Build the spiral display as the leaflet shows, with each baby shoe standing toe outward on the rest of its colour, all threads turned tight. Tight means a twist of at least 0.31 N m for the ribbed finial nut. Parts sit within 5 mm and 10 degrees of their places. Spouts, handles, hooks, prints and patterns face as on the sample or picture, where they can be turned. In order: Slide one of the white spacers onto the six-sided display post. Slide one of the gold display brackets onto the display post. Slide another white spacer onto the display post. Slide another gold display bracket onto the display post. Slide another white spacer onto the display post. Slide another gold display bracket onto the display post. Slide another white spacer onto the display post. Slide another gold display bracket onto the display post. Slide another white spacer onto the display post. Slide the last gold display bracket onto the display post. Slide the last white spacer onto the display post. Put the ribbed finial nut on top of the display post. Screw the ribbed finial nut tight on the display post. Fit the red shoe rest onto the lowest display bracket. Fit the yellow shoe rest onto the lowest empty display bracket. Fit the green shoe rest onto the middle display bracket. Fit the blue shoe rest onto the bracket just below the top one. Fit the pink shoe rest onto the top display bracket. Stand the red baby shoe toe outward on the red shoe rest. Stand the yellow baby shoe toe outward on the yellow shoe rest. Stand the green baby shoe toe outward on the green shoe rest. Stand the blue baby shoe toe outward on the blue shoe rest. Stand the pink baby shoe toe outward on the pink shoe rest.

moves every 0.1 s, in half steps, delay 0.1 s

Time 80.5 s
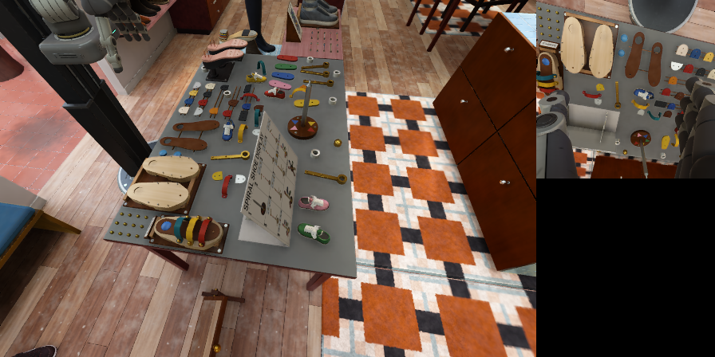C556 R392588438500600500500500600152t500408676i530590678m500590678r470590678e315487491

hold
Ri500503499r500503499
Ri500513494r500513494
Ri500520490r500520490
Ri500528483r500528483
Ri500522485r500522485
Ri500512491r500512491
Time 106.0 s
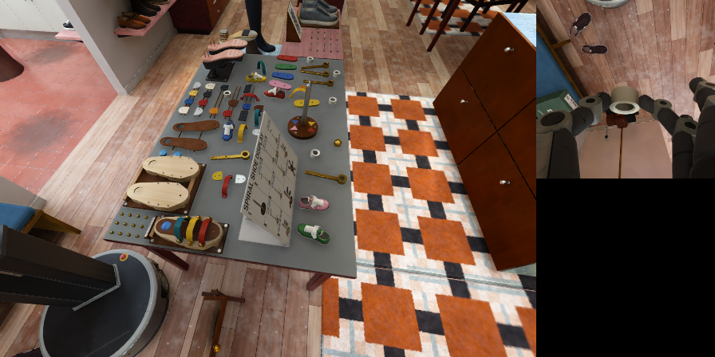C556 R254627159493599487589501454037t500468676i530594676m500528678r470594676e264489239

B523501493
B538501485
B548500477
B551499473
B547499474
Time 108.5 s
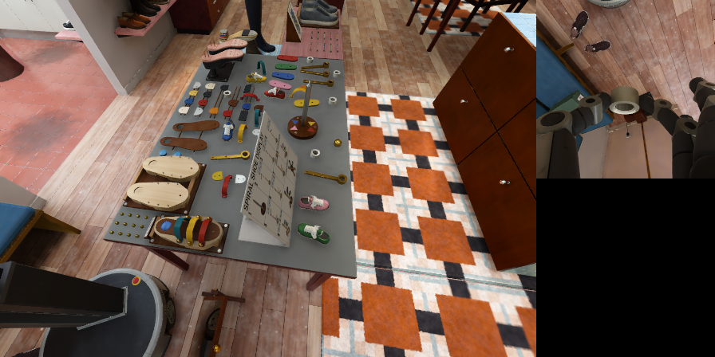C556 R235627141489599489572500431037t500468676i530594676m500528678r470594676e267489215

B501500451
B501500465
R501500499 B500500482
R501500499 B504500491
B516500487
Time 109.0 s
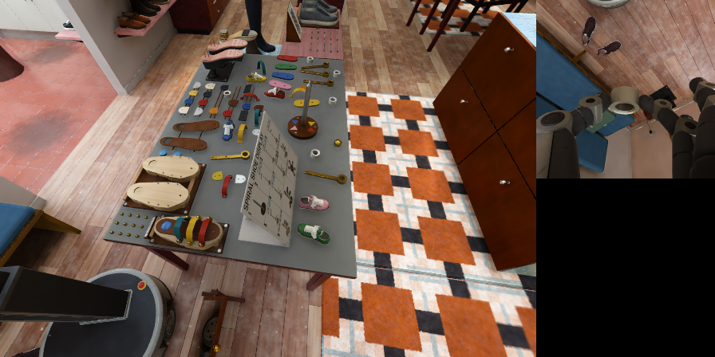C556 R220627148488599491562500422037t500468676i530594676m500528678r470594676e262489216

R501500496 B531499473
R500502492 B543498458
B552498450
B556497447
R499500502 B556497446
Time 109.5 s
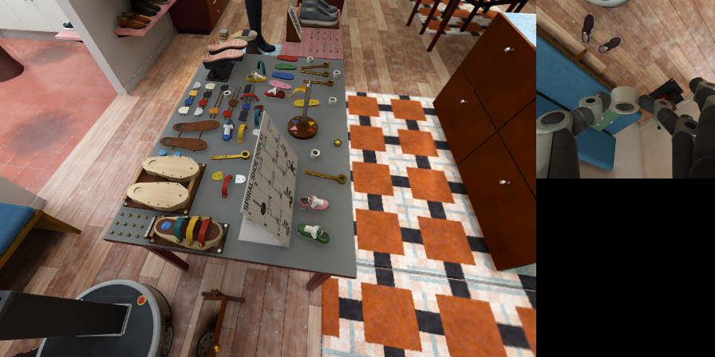C556 R209626136487599492552500414037t500468676i530594676m500528678r470594676e258489195

B552497451
B544498460
B531498471
B516499484
R504498505 B506499498
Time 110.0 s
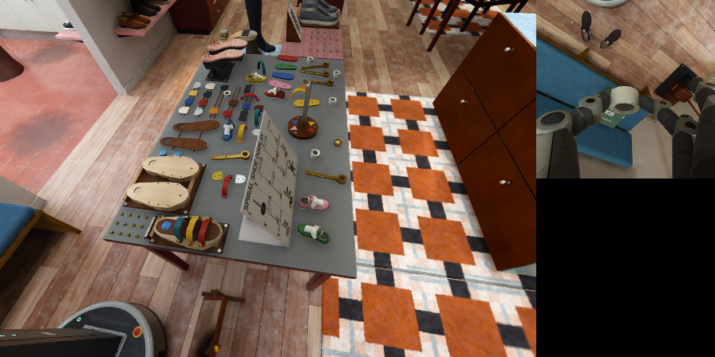C556 R192627125486599495538501407037t500468676i530594676m500528678r470594676e252489179

R503498502 B505499508
B509499514
B515499519
B521500525
B526500532
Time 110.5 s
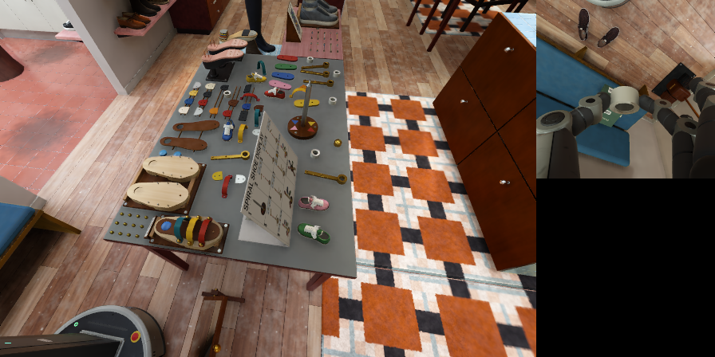C556 R194627116486599494541500409037t500468676i530594676m500528678r470594676e252489171

B530500537
R501500498 B535501542
R501500498 B540501548
B544501552
B547502557
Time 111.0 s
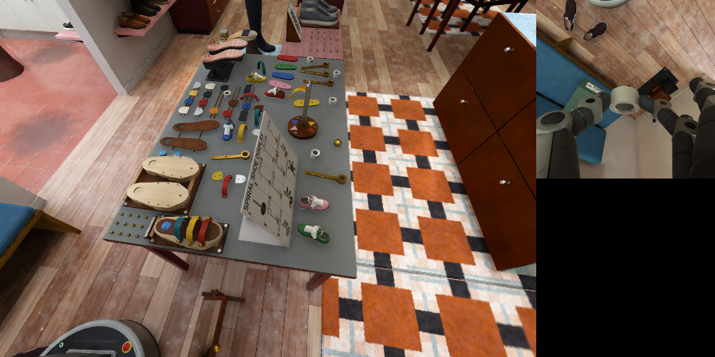C556 R210627081487599492556500417037t500468676i530594676m500528678r470594676e256489146

R501500499 B551503563
B555503566
B559504568
R502500499 B562504573
B564505575
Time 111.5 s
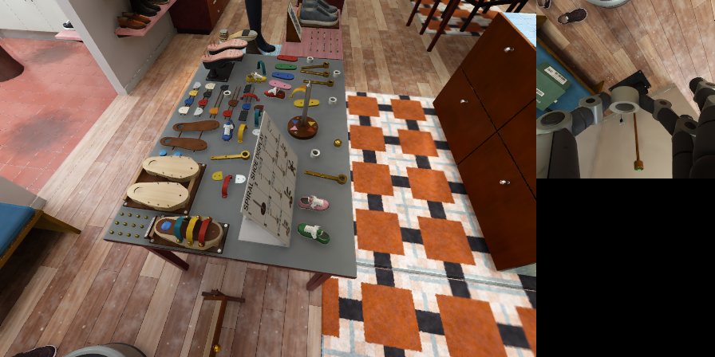C556 R242627035490599489576500435037t500468676i530594676m500528678r470594676e271489110

B566505577
B568505578
B570506580
B571506582
B571506581
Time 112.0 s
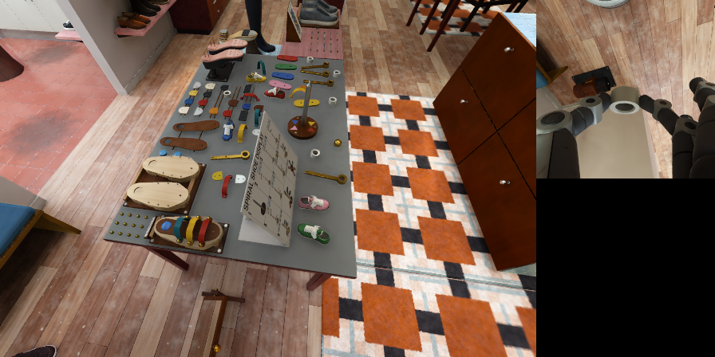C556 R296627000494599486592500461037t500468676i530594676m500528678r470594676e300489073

B572506581
B572506581
B571506580
B570506580
B570506578
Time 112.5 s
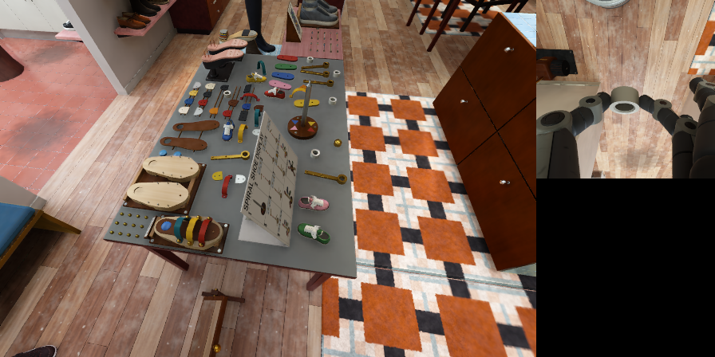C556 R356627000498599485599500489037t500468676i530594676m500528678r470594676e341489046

B568506576
B566505574
B564505571
B561505569
B558505566
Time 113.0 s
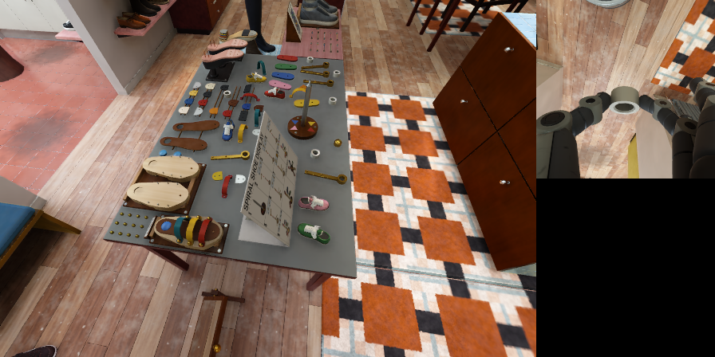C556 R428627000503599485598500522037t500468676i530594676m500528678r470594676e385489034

B554504560
B551504556
B547503552
B544503547
B539503542
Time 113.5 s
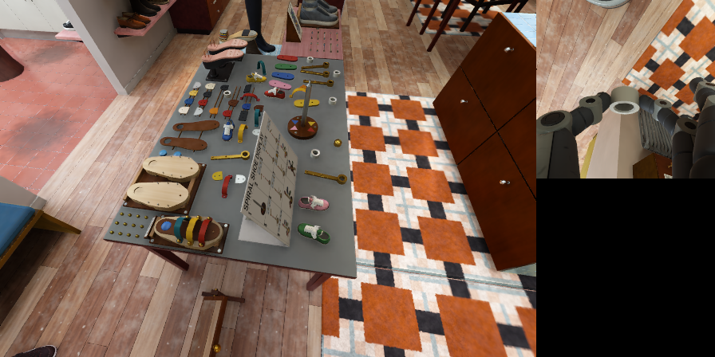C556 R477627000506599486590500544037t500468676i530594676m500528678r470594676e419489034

B535502536
B530502528
B525501523
R498500499 B520501517
R494500498 B515501513
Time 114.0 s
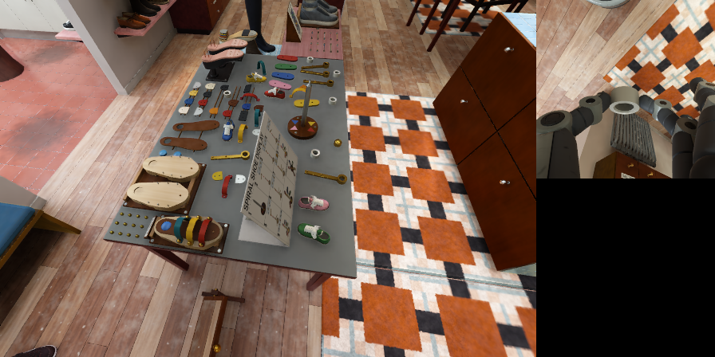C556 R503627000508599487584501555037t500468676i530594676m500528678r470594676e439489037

B510501509
R498498499 B505501504
hold
B503501503
B506501506
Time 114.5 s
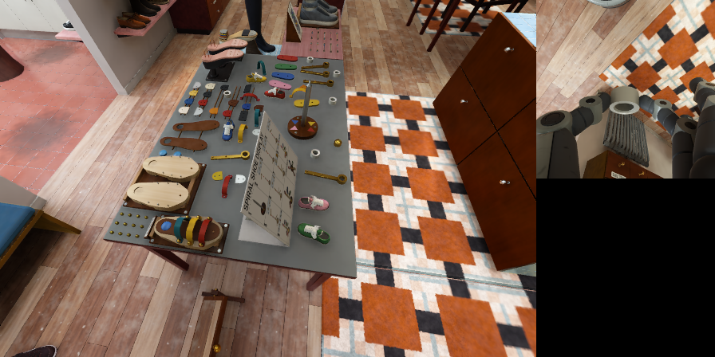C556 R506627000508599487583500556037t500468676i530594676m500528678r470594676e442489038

B510501506
B514501505
B517501504
B520501504
B523501505
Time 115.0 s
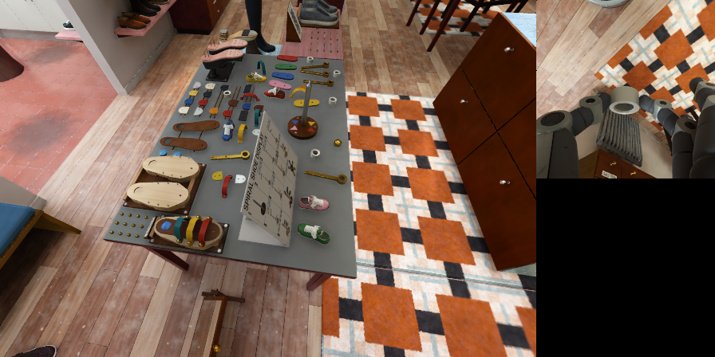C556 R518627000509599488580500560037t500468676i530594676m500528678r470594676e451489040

B526500505
B529500505
B533500507
B536500509
B538500511
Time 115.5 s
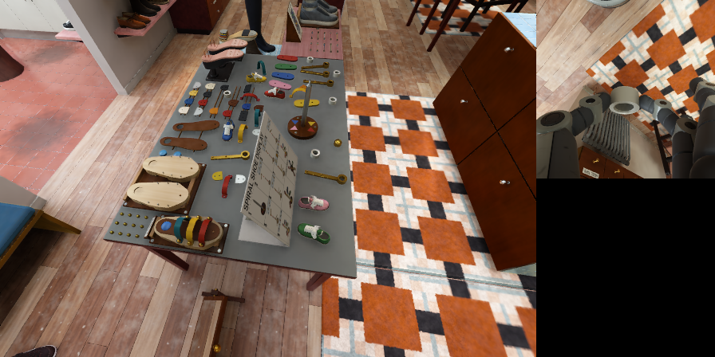C556 R536626002510599488577500564037t500468676i530594676m500528678r470594676e470489043

B541500513
B544500515
B547500517
B549500520
R500500503 B551500522
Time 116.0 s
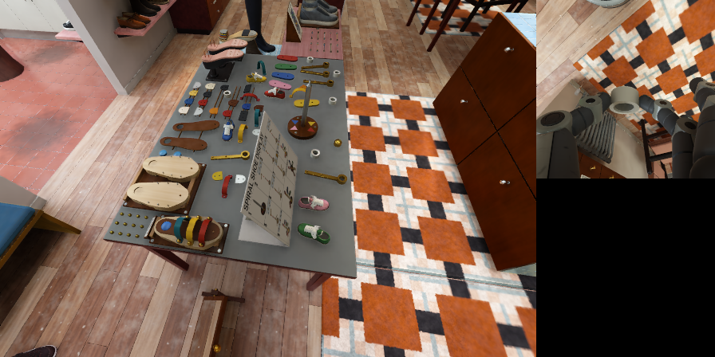C556 R568627015510599489572500570037t500468676i530594676m500528678r470594676e496489050

B554500524
B556500525
B559500528
B560500530
B562501532
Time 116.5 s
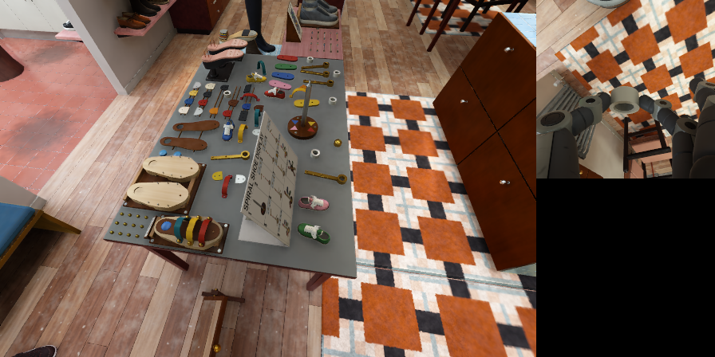C556 R600627033511599490565500576037t500468676i530594676m500528678r470594676e528489062

R502502499 B565501534
Rt500508498m500488496 B568501533
Rm500489497 B569501533
Rt500507498m500490497 B570501535
Rm500489497 B571502540
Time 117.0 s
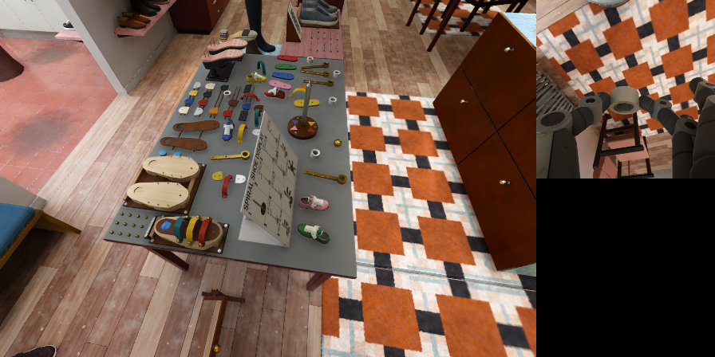C556 R640628056511599492556500583036t500468676i530594676m500528678r470594676e572492078

Rt500509498m500487496 B571503539
Rt500507499m500490498 B571502536
Rt500508498m500488496 B572502533
Rt500509498m500486496 B572502535
Rt500506498m500490497 B572502536
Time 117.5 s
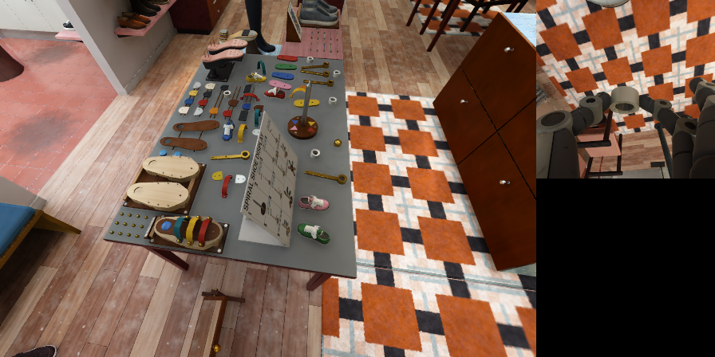C556 R677627094514599493543500590036t500468676i530594676m500528678r470594676e608492105

B574502536
B575503537
Rt500508498m500489497 B578503543
Rt500509498m500487496 B576503537
Rt500510498m500485496 B573503535
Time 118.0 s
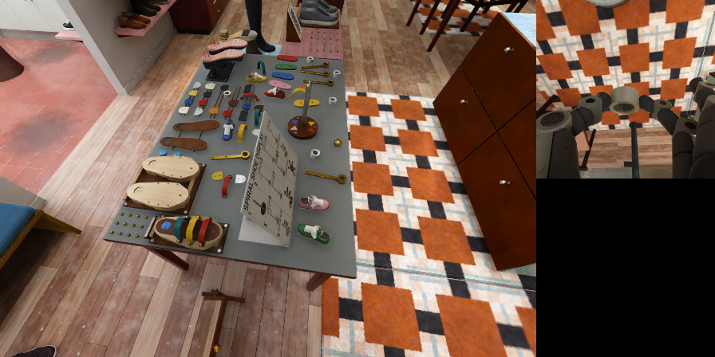C556 R712627140514599494529502596037t500468676i530594676m500528678r470594677e640491136

Rt500509498m500487496 B572503535
Rt500507499m500489497 B573502533
Rm500490497 B573502533
B573502532
B572502532
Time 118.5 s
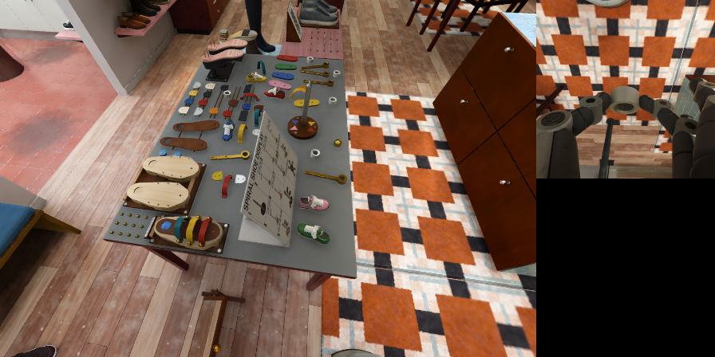C556 R738626182515599497516500599037t500468676i530594676m500528678r470594677e663490171

Rt500507498 B570502533
B568502534
B566503534
B564503533
B563502529
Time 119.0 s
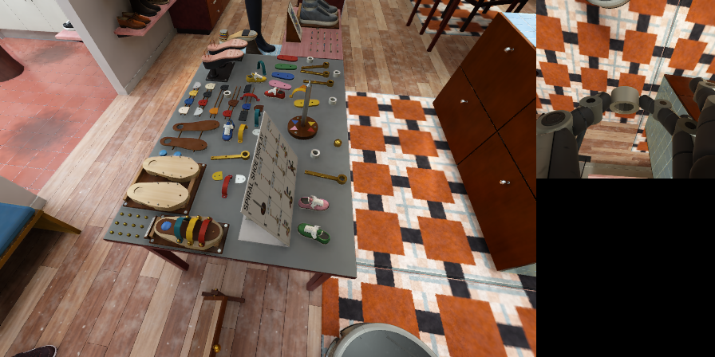C556 R760626233515599500502500600037t500468676i530594676m500528678r470594677e685490207

B561502528
B559502529
B557502528
B556502526
B553502525
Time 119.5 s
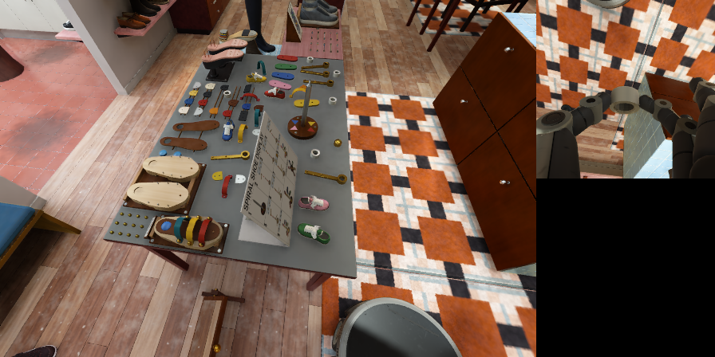C556 R770626270515599501492500600037t500468676i530594676m500528678r470594677e700490240

B551502523
B548502521
B546501520
B543501519
B540501519
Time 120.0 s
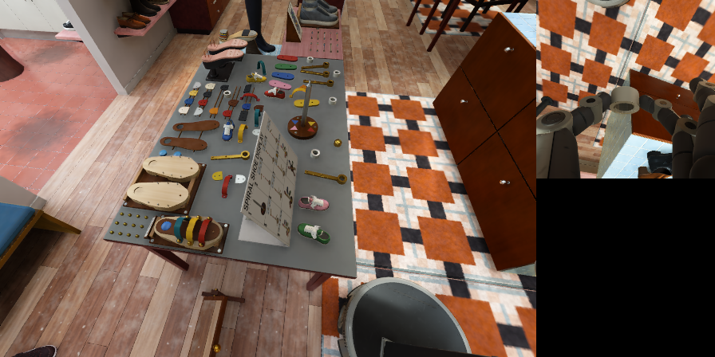C556 R777626308515599502482500598037t500468676i530594676m500528678r470594677e710490268

B537501518
R499502497 B534501516
R501502498 B531501514
B529501512
B526501511
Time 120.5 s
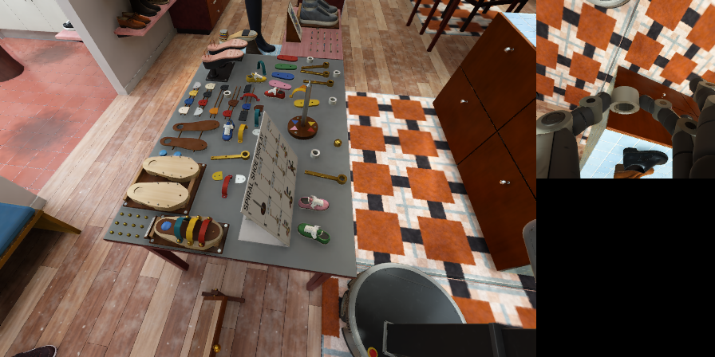C556 R779626330515599503476500597037t500468676i530594676m500528678r470594677e715490287

B522501509
B518501507
B515501506
B512501505
B509501504
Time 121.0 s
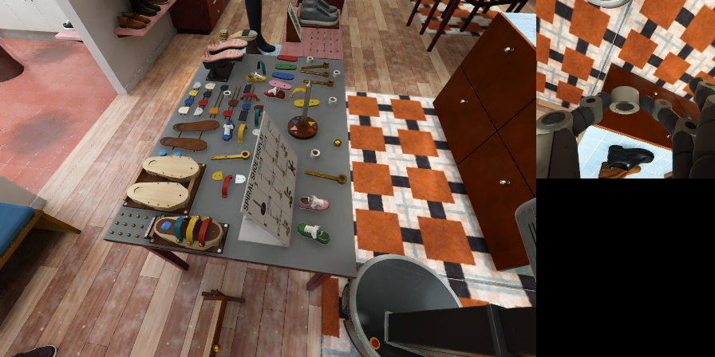C556 R780626345515599504472500596037t500468676i530594676m500528678r470594677e717490298

B506500503
hold
hold
hold
hold
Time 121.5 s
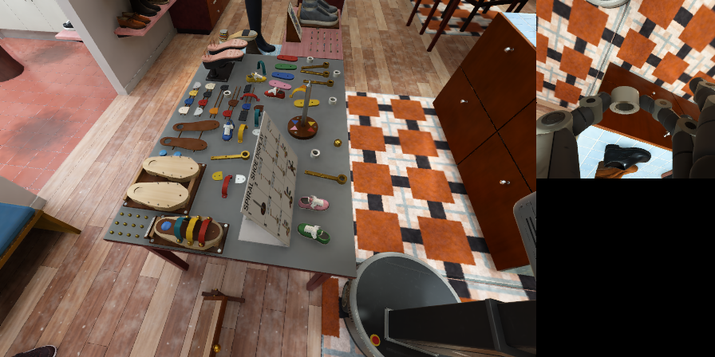C556 R781626346515599504472500596037t500468676i530594676m500528678r470594677e717490299

hold
hold
hold
hold
R500510500e487504494
